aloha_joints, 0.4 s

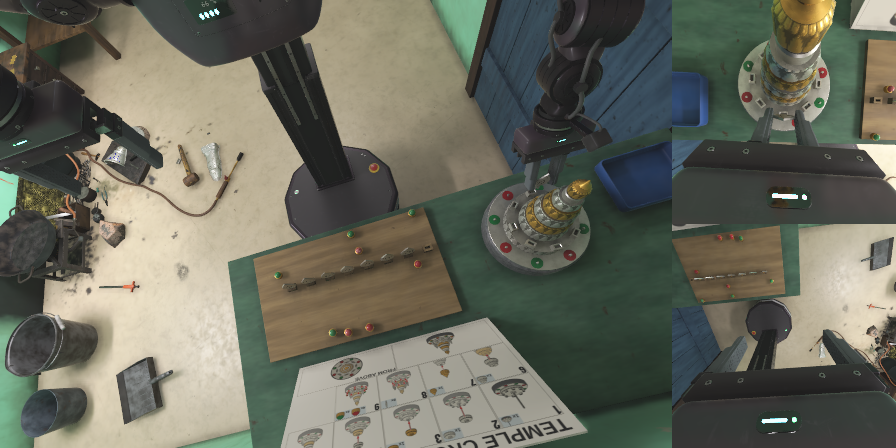R joints 158 45 -125 125 -81 46 159, 363 -198 456, 0 0 -100, 0 -100 0, 110. L joints 92 93 -120 110 -39 -14 -82, 431 438 132, 41 -2 -91, -3 -100 0, 30. Torso joints 871. Base. Camera 640 101 778, -35 -10 -93, 23 95 -19
[1.610, 1.623, -2.102, 1.921, -0.682, -0.239, -1.431, 0.28, 2.763, 0.784, -2.190, 2.179, -1.406, 0.807, 2.771, 1.00, 0.871, 0.000, 0.000, 0.000]

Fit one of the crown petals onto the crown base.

[1.584, 1.604, -2.120, 1.898, -0.634, -0.240, -1.439, 0.00, 2.765, 0.785, -2.189, 2.183, -1.407, 0.808, 2.773, 1.00, 0.871, 0.000, 0.000, 0.000]
